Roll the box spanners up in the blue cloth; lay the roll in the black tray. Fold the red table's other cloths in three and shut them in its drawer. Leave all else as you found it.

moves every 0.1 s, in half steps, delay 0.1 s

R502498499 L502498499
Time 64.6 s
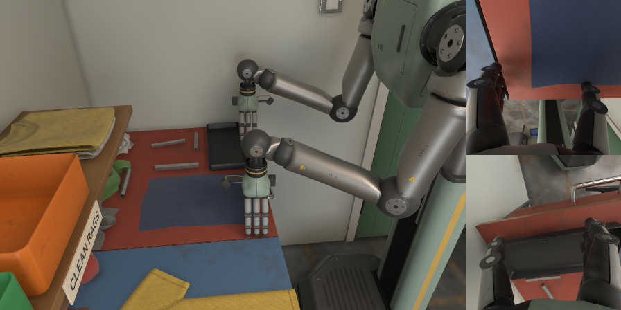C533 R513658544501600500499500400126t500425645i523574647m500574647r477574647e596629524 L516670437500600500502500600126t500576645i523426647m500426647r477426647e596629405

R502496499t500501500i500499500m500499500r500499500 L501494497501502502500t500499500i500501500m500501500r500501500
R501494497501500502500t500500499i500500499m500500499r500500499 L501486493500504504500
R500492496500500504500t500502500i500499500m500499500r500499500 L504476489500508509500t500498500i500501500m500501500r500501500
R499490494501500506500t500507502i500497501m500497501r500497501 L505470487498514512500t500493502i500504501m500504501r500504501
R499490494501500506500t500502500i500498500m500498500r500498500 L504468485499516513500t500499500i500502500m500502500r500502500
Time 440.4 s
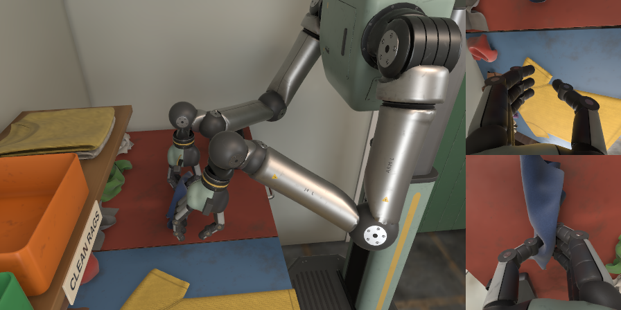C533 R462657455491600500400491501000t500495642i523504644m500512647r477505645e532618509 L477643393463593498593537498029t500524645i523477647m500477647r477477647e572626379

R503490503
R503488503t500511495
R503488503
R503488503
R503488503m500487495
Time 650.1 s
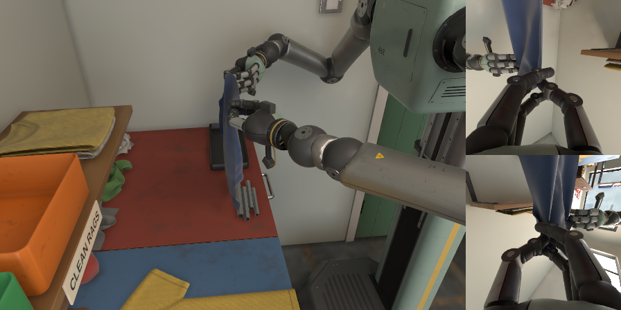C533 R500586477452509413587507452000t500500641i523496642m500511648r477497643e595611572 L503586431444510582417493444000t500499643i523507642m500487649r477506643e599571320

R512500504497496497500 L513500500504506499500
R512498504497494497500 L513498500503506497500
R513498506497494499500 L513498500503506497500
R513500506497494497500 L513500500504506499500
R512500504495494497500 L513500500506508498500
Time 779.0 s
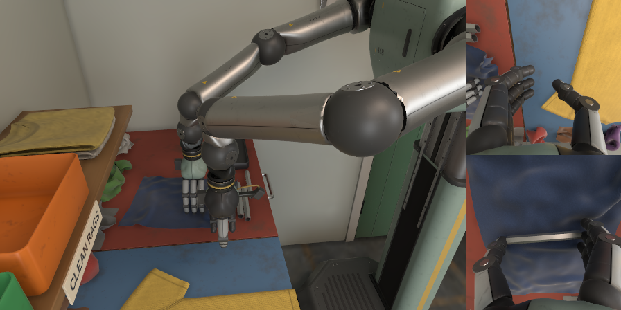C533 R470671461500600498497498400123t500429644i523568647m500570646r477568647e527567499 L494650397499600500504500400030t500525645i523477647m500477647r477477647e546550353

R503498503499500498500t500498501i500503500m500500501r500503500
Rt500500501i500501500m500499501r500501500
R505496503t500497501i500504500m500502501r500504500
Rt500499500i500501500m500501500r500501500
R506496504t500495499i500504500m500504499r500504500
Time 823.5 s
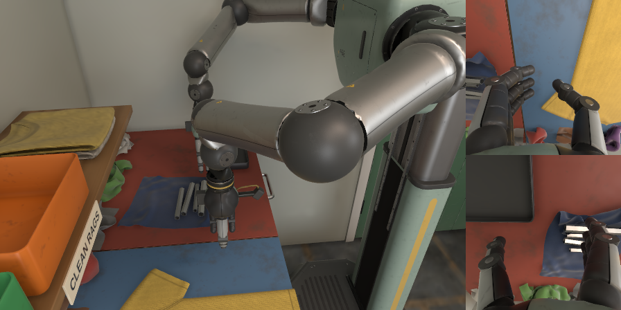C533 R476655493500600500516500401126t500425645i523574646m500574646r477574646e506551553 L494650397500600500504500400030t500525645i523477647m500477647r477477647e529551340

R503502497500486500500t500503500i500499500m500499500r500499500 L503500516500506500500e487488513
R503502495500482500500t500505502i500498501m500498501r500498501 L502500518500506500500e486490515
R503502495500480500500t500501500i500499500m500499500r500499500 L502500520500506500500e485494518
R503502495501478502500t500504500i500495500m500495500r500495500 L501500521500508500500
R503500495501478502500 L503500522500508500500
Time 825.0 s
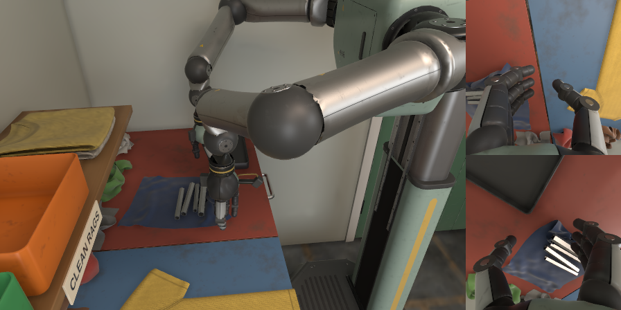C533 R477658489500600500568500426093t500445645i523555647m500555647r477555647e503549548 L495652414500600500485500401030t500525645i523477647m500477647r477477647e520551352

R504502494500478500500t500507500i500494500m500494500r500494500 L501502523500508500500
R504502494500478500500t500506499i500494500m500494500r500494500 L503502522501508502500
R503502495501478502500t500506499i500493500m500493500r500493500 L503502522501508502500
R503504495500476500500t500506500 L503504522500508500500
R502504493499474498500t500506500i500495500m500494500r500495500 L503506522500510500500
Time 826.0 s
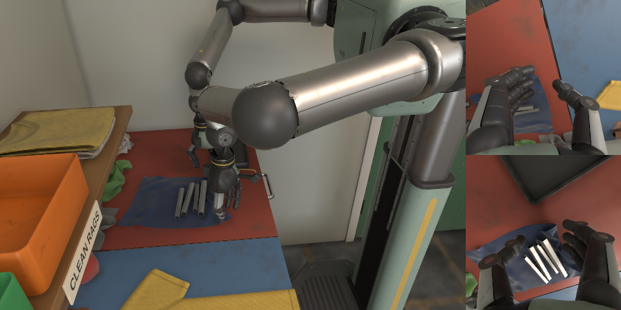C533 R477661486501600500594499466060t500461645i523538646m500539646r477539646e502549543 L495655426500600500467500406030t500525645i523477647m500477647r477477647e515553362

R503506495500472500500t500506500i500494500m500494500r500494500 L502510520501512502500
R503506495500472500500i500495500m500495500r500495500 L502508520500512500500
R503506495499472498500t500505500i500494500m500494500r500494500 L502508518500512500500
R503506495499474498500t500505500m500495500r500495500 L502508518500512500500
R504504494499476498500t500505500i500495500m500495500r500495500 L503508516500510500500
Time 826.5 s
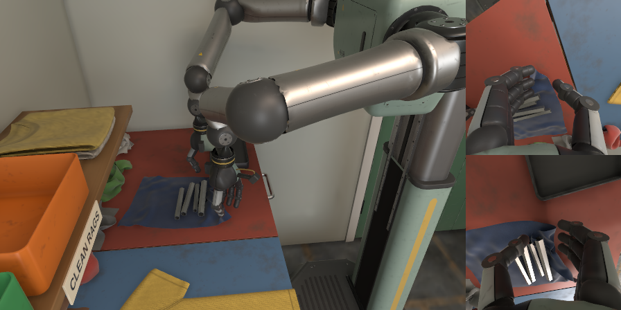C533 R477663485503600501600497491046t500467645i523531646m500531647r477532647e501548540 L495658432500600500457500410030t500525645i523477647m500477647r477477647e512554368

R504502494500480500500t500505500i500495500m500495500r500495500 L502506514500508500500
R503502497500488500500t500505500i500495500m500495500r500495500 L504504511
R502500499500494500500t500505500i500496500m500495500r500495500 L502500506501502502500
Rt500503499i500499500m500499500r500499500
R502498499t500507498i500497499m500497499r500497499 L502498499
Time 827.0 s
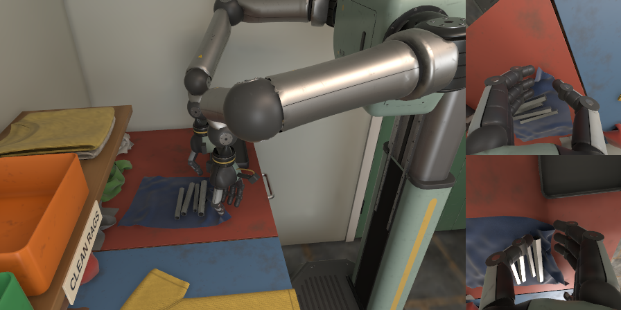C533 R478664484504600501600496504033t500474645i523524646m500524646r477525646e500548538 L495659435500600500452500412030t500525645i523477647m500477647r477477647e511555371

Rt500501500i500500501m500499500r500499500
Rt500504500i500498500m500498500r500498500
Rt500498501i500500501m500500501r500500501
Ri500499500
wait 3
Rr500499500 L501498497
hold
hold
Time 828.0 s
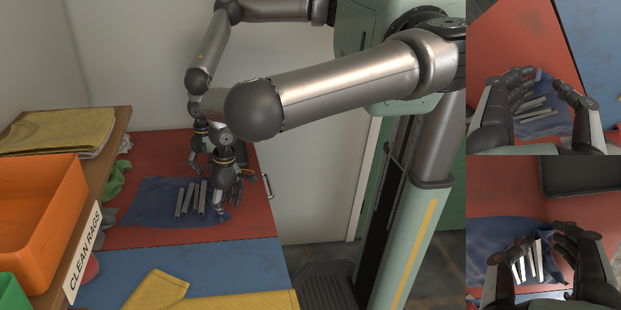C533 R478664484504600501600496504030t500475645i523523647m500523647r477523647e500548538 L495659434500600500452500412030t500525645i523477647m500477647r477477647e512555371

L502500499
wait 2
R502502499 L504502501
R502504499t500501500m500499500 L505508503500498500500
R503508497499500498500 L508512504500494500500
R503510497t500501500r500499500 L508514506500494500500t500499500i500501500m500501500r500501500
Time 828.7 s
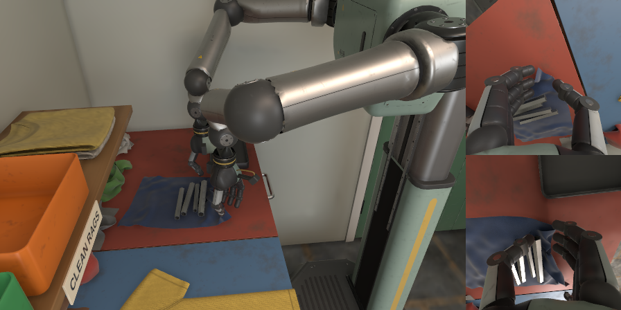C533 R478664484504600501600496504030t500475645i523523647m500523647r477523647e500548538 L495661435500600500453500412030t500525645i523477647m500477647r477477647e512556371

R503510497497500499500i500499500 L510516505500494500500
R501510497 L510516505500494500500i500501500m500500501r500501500
R502510499 L508518504498496501500m500501500
R502510499 L505518503t500499500
R502510499 L504518501500498500500
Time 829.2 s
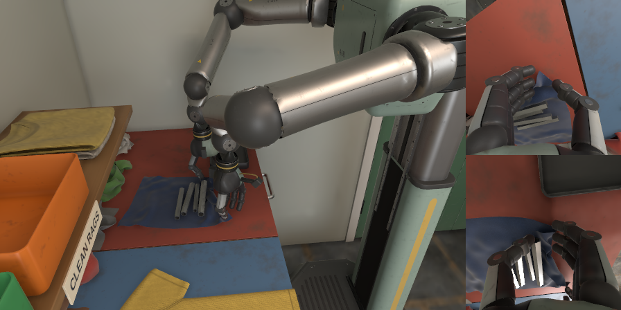C533 R478668483505600500600495504028t500476645i523522647m500523647r477522647e500551537 L497666436500600499457499410028t500524645i523478647m500478647r477478647e512560374

R504510499 L504516499
R504508499 L504514499
R502504499 L502510499
R500502500 L503506501
hold
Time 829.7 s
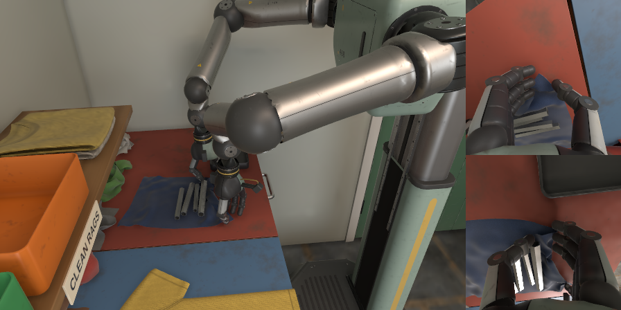C533 R478670483505600500600495504028t500476645i523522647m500523647r477522647e500552536 L497670436500600500458500409027t500523645i523478647m500478647r477478647e512563374

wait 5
R502496499
hold
R502498499
hold
Rm500499500r500499500 Lt500499500i500501500m500501500r500501500
Rt500501500i500499500 Lt500497499
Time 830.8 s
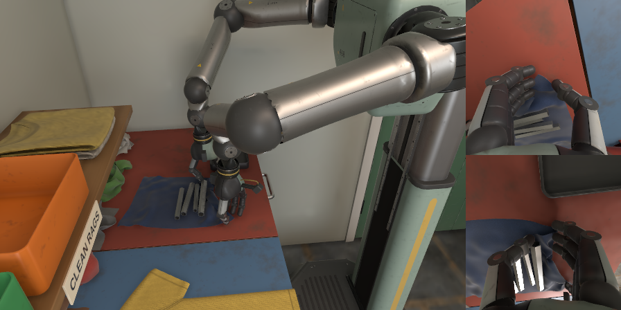C533 R478670483505600500600495504028t500476645i523522647m500522647r477521647e500552536 L498670436500600500458500409026t500522645i523479646m500479647r477479646e512563374

R504498499i500498500m500498500r500498500 Lt500498500
Rt500503499m500498499r500498499 L502498499t500498500i500501500m500501500
R504500501t500509497i500495498m500494498r500494498 Lt500493498i500503499m500504499r500503499
R504500501t500516494i500492497m500491497r500492497 Lt500498500i500503500m500503500r500503500
R504498501502500499500t500515495i500492498m500492498r500492498 Lt500498500i500501500m500501500r500501500
R504498501t500511496i500493499m500494499r500494499 Lt500494498i500503499m500503499r500503499
R506498500t500507498i500495499m500495499r500495499 Lt500499500i500502500m500502500r500502500
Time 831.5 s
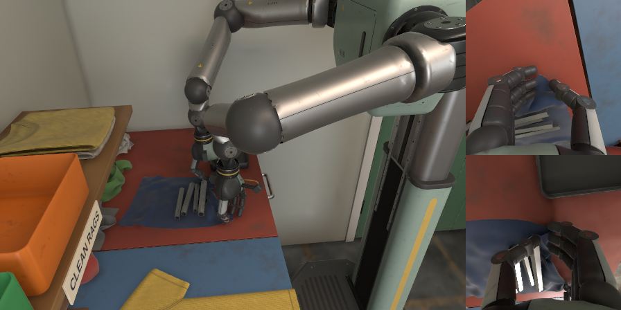C533 R478671483505600500600495504005t500490640i523514644m500513644r477513644e500552536 L498670436500600500458500409019t500518644i523481646m500482646r477481646e512563374

Rt500505499i500495499m500495499r500495499 Lt500498501i500504501m500504501r500504501
Rt500504499i500496499r500496499 Lt500498502i500503501m500503501r500503501
R504500501t500504500m500496500r500496500 Lt500497501i500504500m500504500r500504500
R506500500i500497500r500497500 Lt500498499i500502499m500502499r500502499
Rt500504499m500496499r500497500 Lt500492497i500505499m500505499r500505499
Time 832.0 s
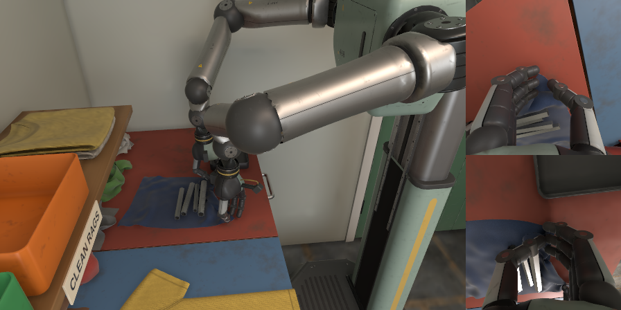C533 R479671483505600500600495504000t500496639i523508643m500509644r477508643e500552536 L498670436500600500458500409012t500515645i523485647m500486647r477485647e512563374

R504498499t500504499i500497500m500495499r500497500 Lt500497500i500503500m500503500r500503500
R504498501t500505499i500497500m500494499r500497500 Lt500497501i500504501m500504501r500504501
R506500500 Lt500498502i500504501m500504501r500504501
R504500501500502500500t500505498i500497499m500492497r500497499 Lt500496501i500505500m500505500r500505500
Rt500506498i500497500m500491497 Lt500495500i500506500m500506500r500506500
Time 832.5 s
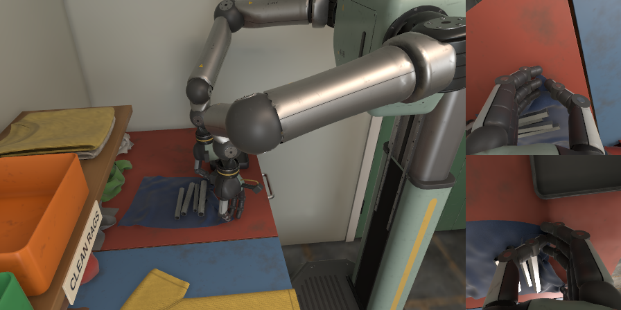C533 R480671483505600500600495504000t500498640i523504644m500510646r477504644e500553537 L498670436500600500458500409001t500510645i523491647m500491647r477491647e512563374

R502498499r500497500 Lt500494500i500506500m500506500r500506500
Lt500494500i500506500m500506500r500506500
Rt500506497i500498499m500490496 Lt500496498i500502499m500504498r500502499
Rm500489496r500497499 Lt500491496i500504498m500508497r500504498
Rt500507497 Lt500485492i500507497m500512495r500507497
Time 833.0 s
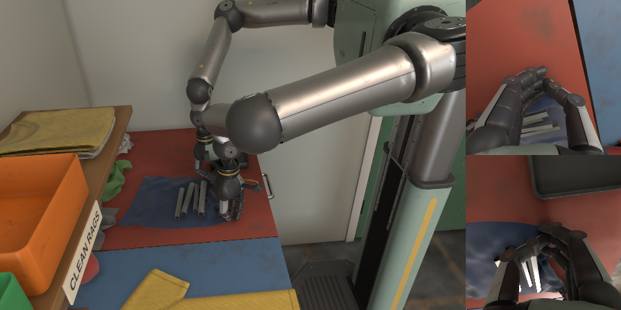C533 R480671483505600500600495503000t500499640i523501643m500510647r477501644e500553537 L498670436500600500458500409000t500507646i523498647m500493649r477497647e512563374

Ri500499500 Lt500480490i500509496m500515494r500509496
hold
Rm500488496 Lt500483491i500504498m500516493r500504498
Ri500499500
hold
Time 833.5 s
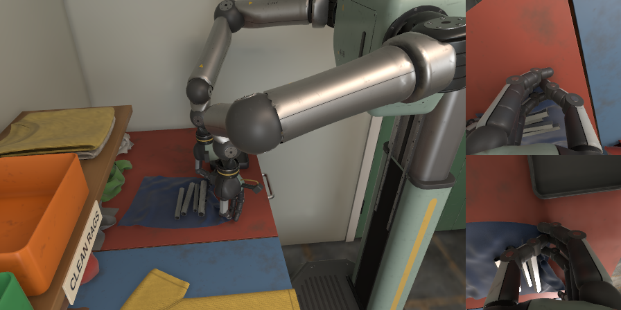C533 R480671483505600500600495503000t500499641i523500643m500510647r477500643e500553537 L498670436500600500458500409000t500502644i523506643m500491649r477506643e512563374

Rr500498500
Rt500507496i500499500
hold
Rm500487495
hold
Rt500508496
hold
hold
Ri500499500
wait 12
R503496501 L501496497
R503494503 L503494497
R504490505e496490495 L503490497
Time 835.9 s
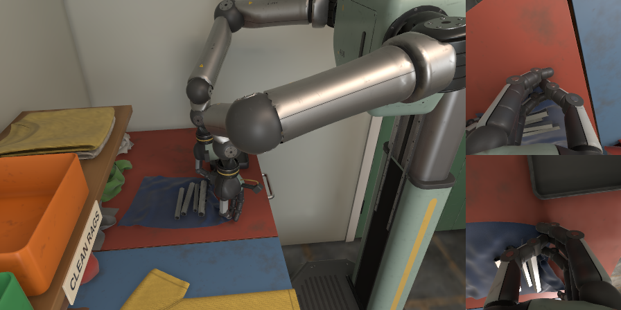C533 R480670483505600500600495503000t500500641i523498643m500510648r477498643e500552537 L497670436500600500458500409000t500502644i523507642m500490649r477507642e512563374

R504488505r500499500e497488497 L503490497502500499500
R504488505500498500500e501494502 L503488495e500490494
R504488507 L503488495
R502488506 L503488497501500502500
R502490506 L503490497t500504501i500489504m500506497r500489504
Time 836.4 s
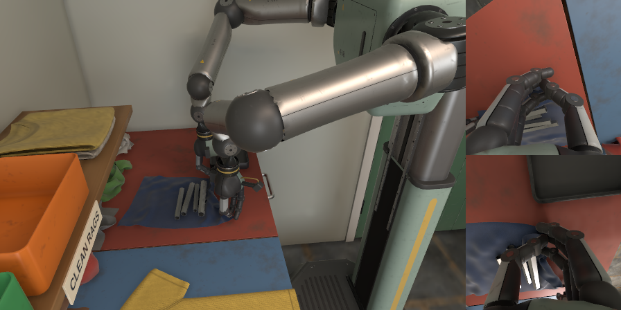C533 R481668485505600500600495504000t500500641i523498643m500510648r477497643e500550538 L498667435500600500458501409000t500502644i523507642m500490649r477507642e512560372

R504490505 L501490497t500505500m500505497
R503492503 L504492499
Rm500486495 L504496499r500496501
R503498501 Lt500497498i500500501m500504498r500500501
R503498501t500508496 Li500501500r500501500
hold
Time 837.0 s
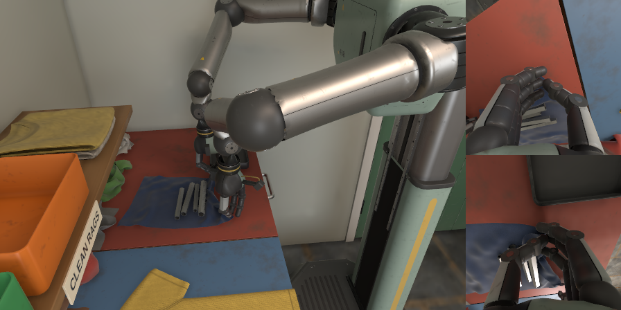C533 R481666486505600500600495504000t500500641i523498643m500510648r477497643e501549540 L498666435500600501458500409000t500507644i523496647m500493648r477496647e512560371

hold
Rt500505498i500501501m500488495r500501500 L502498499
R502496499t500499500i500504502m500491497r500504502 L502496499500498500500
Rt500497501i500505502m500493497r500505502 L500494500500494500500t500499499i500499500m500503499r500499500
R499494498t500495501i500505502m500495498r500506502 L500494500500492500500t500500499m500502499
R499494498t500491502i500508502m500501499r500509502 L500494500500492500500t500505500i500494500m500497499r500494500
R499494498t500493502i500505502m500499499r500506502 L500494500500492500500t500504500i500497500m500500499r500497500
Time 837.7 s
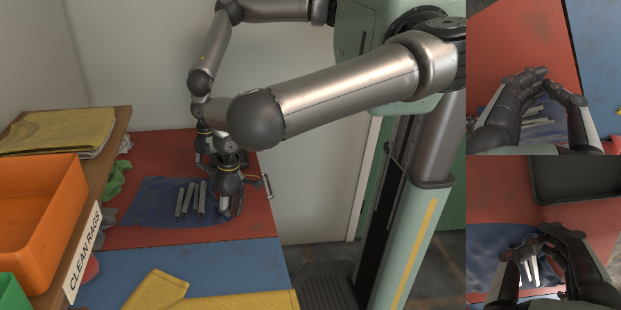C533 R480666486505600500600495504000t500495642i523503645m500509648r477502645e501548540 L498665435500600501462500407000t500507644i523497646m500492648r477496646e512559371

R500494500t500492502i500507501m500503499r500507501 L499494498500492500500t500505501i500494501m500497500r500494501
R500492500t500496502i500503501m500501500r500503501 L501494497500492500500t500502500i500497500m500499500r500497500
R500492500t500495501i500506500m500505500r500505500 L502494499500492500500t500505500i500494500m500495500r500494500
R499492498t500498500i500502500m500501500r500502500 L500494500500492500500t500502500i500498500m500499500r500498500
R499494498t500496500i500505500m500504500r500505500 L500494500500492500500t500504500i500495500m500496499r500496500
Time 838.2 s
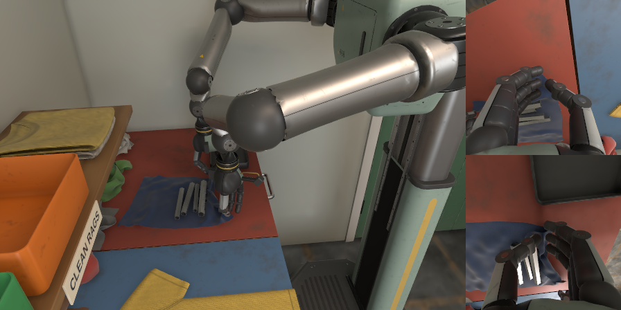C533 R480664486505600500600495504007t500487645i523511647m500512647r477510647e501547540 L497664434500600501469501405006t500513644i523490646m500489647r477490646e512559370

R497494499t500499500i500501500m500500499r500501500 L500492500500492500500t500501501i500498500m500499500r500498500
R499492498t500497500i500504500m500503500r500504500 L500492500500492500500t500504501i500495500m500495500r500495500
R500492500t500499500i500501500m500501500r500501500 L500494500500490500500t500501500i500498500m500498500r500498500
R500494500t500496500i500504500m500504500r500504500 L500494500500490500500t500504500i500496500m500495500r500495500
R500494500t500499500i500501500m500501500r500501500 L500494500500492500500t500501500i500499500m500499500r500499500
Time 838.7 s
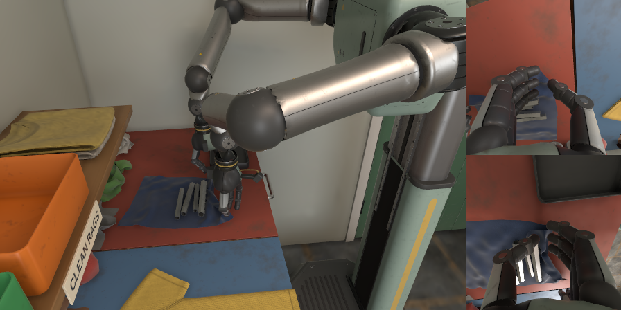C533 R479663486505600500600495504012t500484645i523514647m500514647r477514647e500547540 L497662435500600500477501403013t500516645i523485646m500485646r477485646e512559370

Rt500496500i500504500m500504500r500504500 L499494498498494501500t500504500i500496500m500496500r500496500
R502496499t500494500i500506500m500506500r500506500 Lt500507500i500494500m500494500r500494500
R502496499t500490500i500510500m500510500r500510500 L502496499501498502500t500510500i500491500m500491500r500491500
Li500492500m500492500r500492500
R502498499t500494500
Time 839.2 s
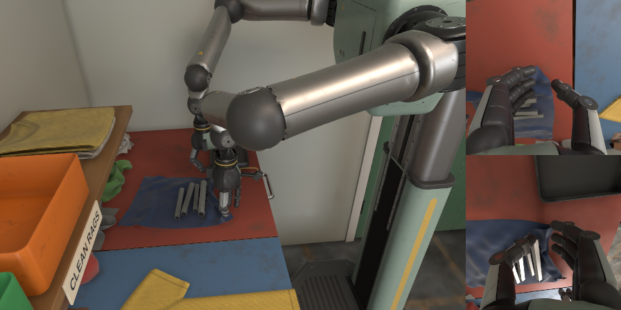C533 R479662485505600500600495504028t500477645i523522647m500522647r477522647e500546540 L496661434500600500482500402029t500524645i523478646m500478646r477478646e512559370

hold
hold
hold
L503500501500504500500
R502500499 L501498502500510500500
L499498503500516500500
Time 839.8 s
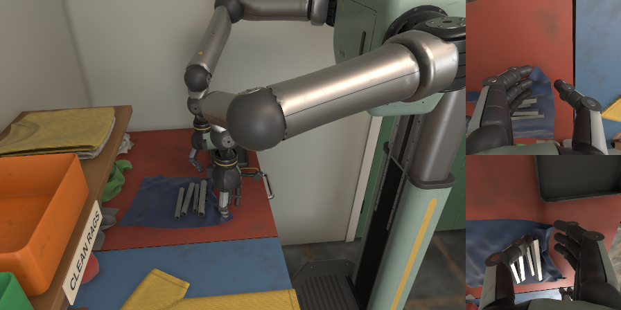C533 R479662485505600500600495504035t500473645i523526647m500526647r477526647e500546540 L496661435500600500479500402036t500527645i523474646m500474647r477474646e512559370

R504502499t500501500 L499498503500522500500
R504502499 L499498504500526500500
R502502499 L499498504500526500500
R501500497i500499500m500499500r500499500 L499498504500526500500
R503502497i500499500 L499498504500528500500
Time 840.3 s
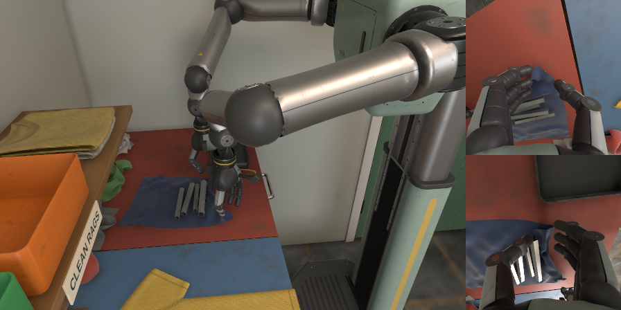C533 R479663485505600500600495504035t500473645i523526647m500526647r477526647e500547539 L495661436500600500459500409036t500527645i523474646m500474647r477474646e512558372

L499498504500528500500
R502502499 L499498504498526501500
R502502499t500501500i500499500m500499500 L499498504498526501500e494490515
R504502499r500499500 L499498503500526500500
R503502497499500498500t500503500i500498500m500498500r500498500 L497496503500528500500
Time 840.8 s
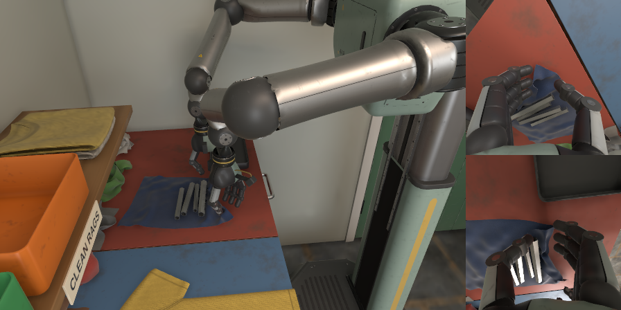C533 R479664485505600500600495504033t500474645i523524647m500524647r477525647e500547539 L494661437500600500435500424036t500527645i523474646m500474647r477474646e511555374

Rt500501500i500499500m500499500r500499500 L497498505500526500500
R501500497 L499498504500526500500
R502502499t500501500 L499498504500528500500
Rt500501500 L499498504500528500500
R504502499 L499498504500526500500
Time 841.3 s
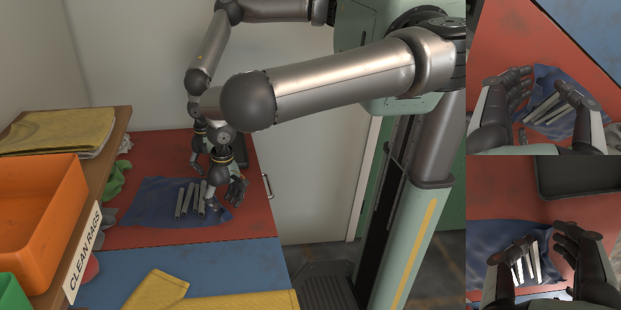C533 R479665484506600500600494504030t500475645i523523647m500523647r477524647e500548538 L494661438500600500417500444036t500527645i523474646m500474647r477474646e510554376

R503502497m500499500r500499500 L499498504500526500500
R501502497m500499500 L499498504500526500500
R502502499i500499500 L499498504500526500500e496488512
R504502499r500499500 L499498503500528500500
R504500499500502500500 L499496503498526501500
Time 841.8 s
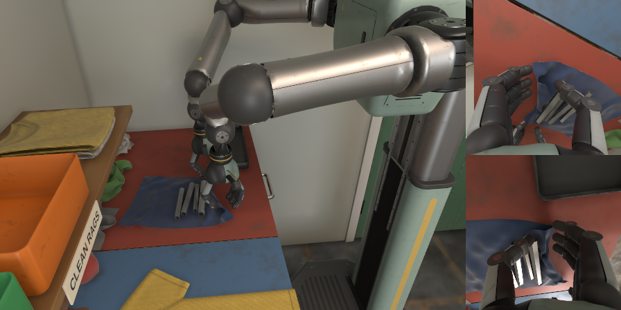C533 R479666484506600500600494504029t500476645i523523646m500523647r477523647e500549538 L493661440500600500406500466036t500527645i523474646m500474647r477474646e509551378

R503500497 L499496503500524500500
L499498504500518500500
R502500499 L501500502500512500500
R502500499
L502498499500502500500
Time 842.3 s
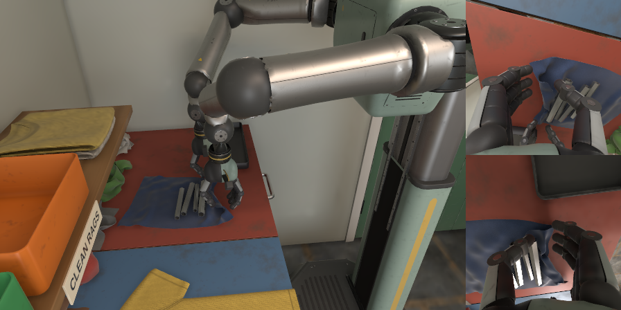C533 R479666484506600500600494503029t500476645i523523646m500523647r477522647e500549538 L492661440500600500402500480036t500527645i523474646m500474647r477474646e509550380

hold
hold
hold
L503500501500496500500
R502500499 L503504503500490500500
R502502499 L504506505500484500500
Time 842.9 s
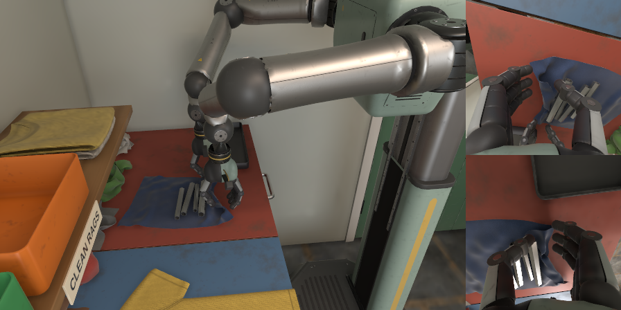C533 R479666484506600500600494503029t500476645i523523646m500523647r477522647e500549538 L492661441500600500403500477036t500527645i523474646m500474647r477474646e508551380

R502504499500498500500 L504506505502480499500
R502504499 L503508508502478499500
R502504499 L503510508501476497500
R502504499 L504510507501476497500i500501500m500501500r500501500
R502504499 L504508507500476500500
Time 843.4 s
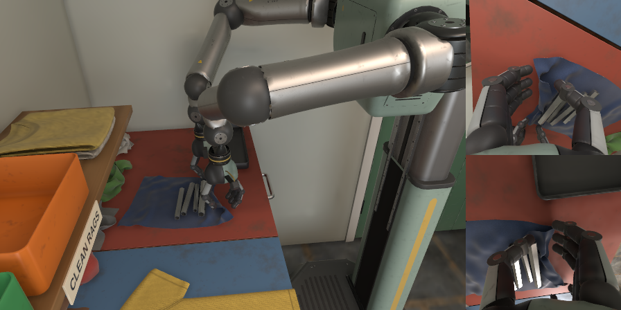C533 R479668484507600500600493504029t500476645i523523646m500523647r477522647e500550537 L493664443502600501410502457036t500527645i523474646m500474647r477474646e509555381

R502504499501500497500 L504510507500476500500
R502504499 L504514505502480499500
R502504499500500500500 L503516501500488500500
R502504499 L503516501500496500500
R503502501 L503518501
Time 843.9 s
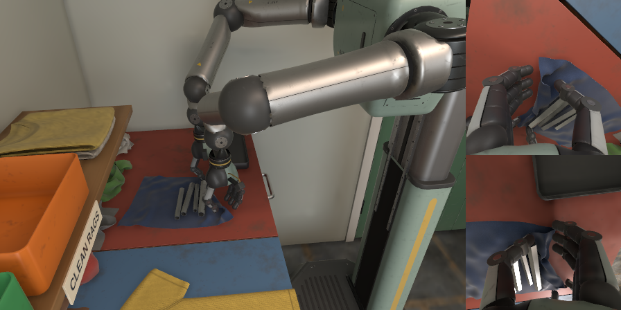C533 R479670483508600500600492504029t500476645i523523646m500523647r477522647e500552536 L493668444502600501417503445035t500527645i523475646m500475646r477475646e509559382

R503502501 L503516501
R502502499 L503514501
R502502499 L502510499
L502506499
hold
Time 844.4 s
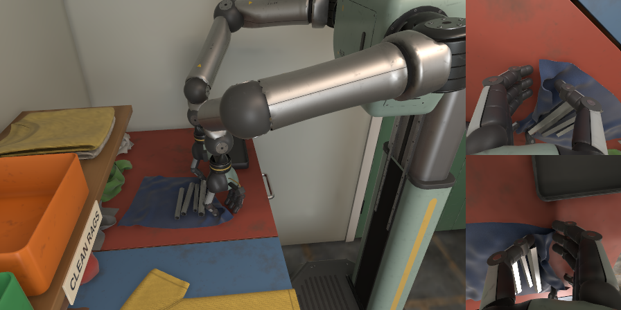C533 R479671484508600500600492504029t500476645i523523646m500523647r477522647e500552536 L493671444503600501417503445035t500527645i523475646m500475646r477475646e509561383

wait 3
Lt500498500
Lt500495499i500502500m500502500r500502500
Lt500497500
Lt500495499i500503500m500503500r500503500
Lt500500501i500501500m500501500r500501500
hold
Lt500501500
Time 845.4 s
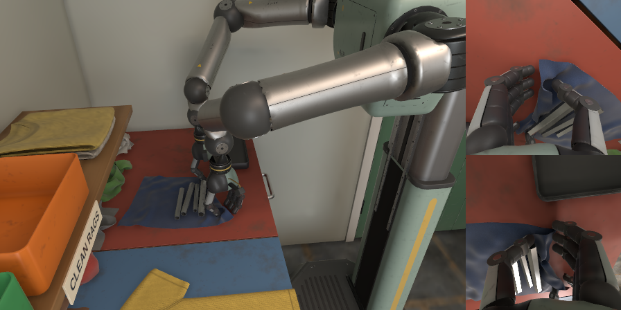C533 R479670484507600500600493504029t500476645i523523646m500523647r477522647e500552536 L493672444502600501417503445027t500523645i523478646m500478646r477478646e509561383

Lt500496499i500502500m500502500r500502500
Lt500498500i500501500m500501500r500501500
Lt500499500
Lt500494498i500503499m500503499r500503499
Lt500499500i500501500m500501500r500501500
Lt500498500
Lt500493498i500503499m500503499r500503499
L504498499t500499500i500502500m500502500r500502500
Li500500501m500501500r500500501
L502498499t500495499i500502500m500503500r500502500
Lt500501501i500501500m500501500r500501500
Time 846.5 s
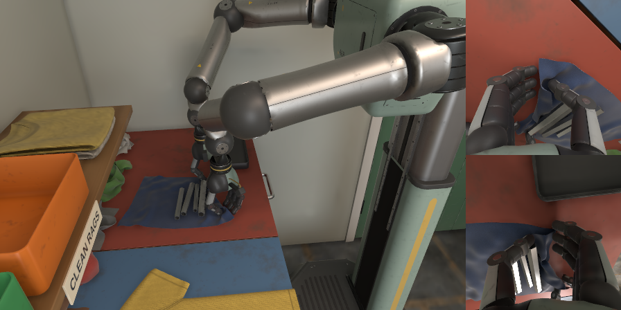C533 R479670484507600500600493504029t500476645i523522646m500523647r477522647e500552536 L493672444502600501417503445017t500516644i523481646m500482646r477481646e509561383

Lt500498500i500502500r500502500
Lt500493498i500505499m500503499r500505499
Lt500501501i500502501m500501501r500502501
Lt500499500i500501500r500501500
Lt500495498i500503499m500503499r500503499
Lt500487494i500507497m500507497r500507497
L504498501t500486494i500508497m500508497r500508497
hold
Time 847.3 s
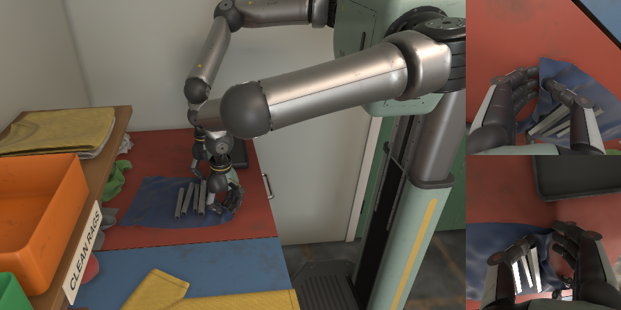C533 R479670484507600500600493504029t500476645i523523646m500523647r477522647e500552536 L493672444502600501417503445007t500510642i523487645m500486645r477487645e509561383

Lt500494498m500504499
L502498499t500495498i500502500m500505499r500502500
Li500502500m500506499r500502500
Lt500495498r500502500
Li500502500m500507498r500502500
Lt500495499
Lt500495498m500508497r500502500
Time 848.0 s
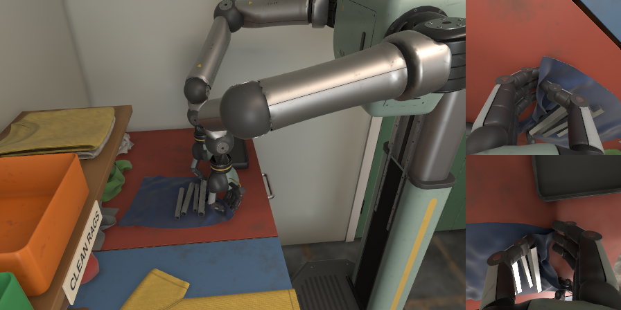C533 R479670484507600500600493504029t500476645i523523646m500523647r477522647e500552536 L493671445502600501417503445000t500503639i523494643m500487646r477494644e509561383

Lt500494498i500502500
Lm500509497r500502500
hold
Lt500494498i500501500m500510497
Li500501500r500502500
Lm500511497
Lt500493497i500502500
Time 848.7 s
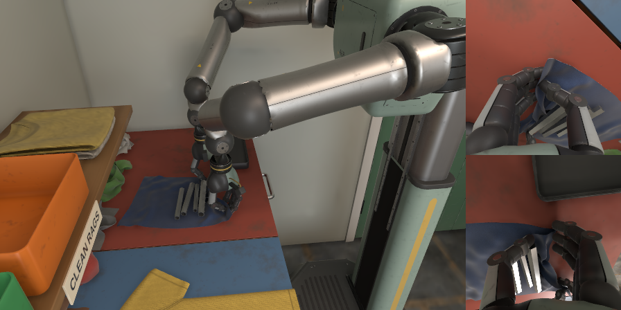C533 R479670484507600500600493504029t500476645i523523646m500523647r477522647e500552536 L493671445502600501417503445000t500502641i523496644m500486647r477496644e509561383

R502500499 Lm500512496r500502499
Lt500492496r500502499
R504500499 Li500501500
R504500499 Lr500502499
R502500499
R502502499t500501500i500499500m500499500r500499500
Rt500502500
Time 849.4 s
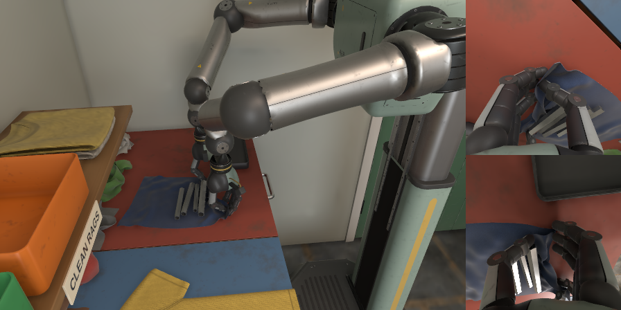C533 R479671484507600500600493504028t500476645i523522646m500522647r477522647e500552536 L493671445502600501417503445000t500501641i523498644m500486647r477497644e509561383

Rt500506498i500497499m500497499r500497499
R504500501t500502500i500498500m500498500r500498500
R506500500t500502500i500499500
Rt500507498i500496499m500496499r500496499
Rt500514495i500493498m500492498r500492498
R502500499t500515495i500492498m500492498r500492498
